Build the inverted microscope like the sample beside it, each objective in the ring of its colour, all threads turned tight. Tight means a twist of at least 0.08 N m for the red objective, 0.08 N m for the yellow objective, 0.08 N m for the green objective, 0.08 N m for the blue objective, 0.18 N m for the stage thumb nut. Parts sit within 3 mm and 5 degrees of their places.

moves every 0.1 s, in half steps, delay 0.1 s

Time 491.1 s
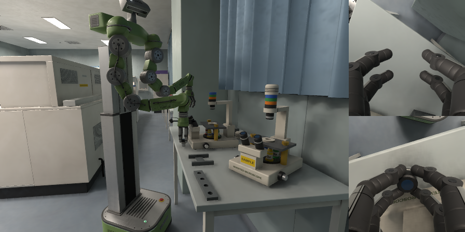C510 R512588530500600500515500599005t519492648i518513647m482511648r482488647e435526523 L532551668500600500579500561042t519529646i518471646m482471646r482529647e475514624

R497494499t499517491i500476489m500475487r500523489
R497474499503502495500i500478489
R495446497505508490500
R492414490512528479500t498515492
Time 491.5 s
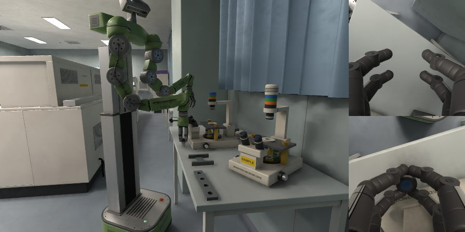C510 R512586530501600500516499599000t520495646i518509646m482506646r482492645e435526523 L532551668500600500579500561042t519529646i518471646m482471646r482529647e475514624

R492388484518548467500
R498376486523564461500
R508374493524572463500
R526380496522570472500
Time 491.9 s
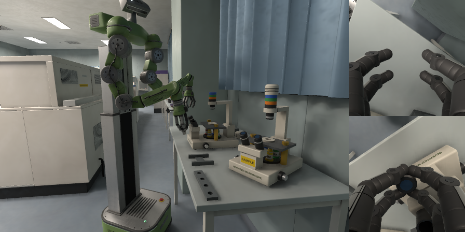C510 R512565528524597508543482588000t521496646i518509646m482506646r482492646e423525522 L532551668500600500579500561042t519529646i518471646m482471646r482529647e475514624

R541396497517560480500
R544444498509540489500
R538490500504522494500
R521510499
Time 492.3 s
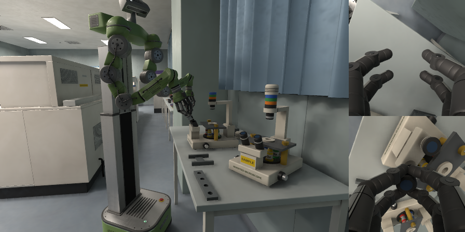C510 R520545527542591505571464561000t521496646i518509646m482506646r482492646e426524522 L532551668500600500579500561042t519529646i518471646m482471646r482529647e475514624

R504504499500502500500
hold
hold
hold
